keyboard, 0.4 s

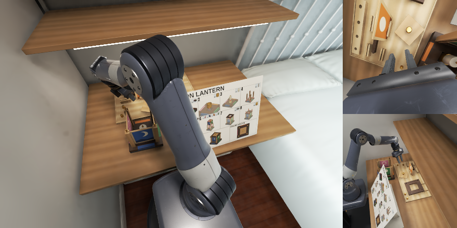R -206 526 506, 19 94 28, 76 4 -65, 30. Base. Camera 655, 0 80 60, 100 0 0

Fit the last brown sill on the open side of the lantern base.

> a27 f27 w53 k5 e16 j4
